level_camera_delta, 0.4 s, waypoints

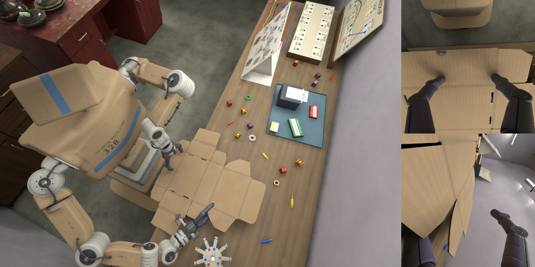R 21 917 75, 75 13 65, -2 -98 21, 89, tips 0 -53 146, 0 52 147. L -152 981 326, 18 98 -9, 42 0 91, 89, tips 0 53 146, 0 -53 147. Base. Camera 1785, -2 90 44, 100 3 0

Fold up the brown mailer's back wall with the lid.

R491491511503492471500t500500500i500500500 L501485500500500500499t500500500i500501500 B500500500
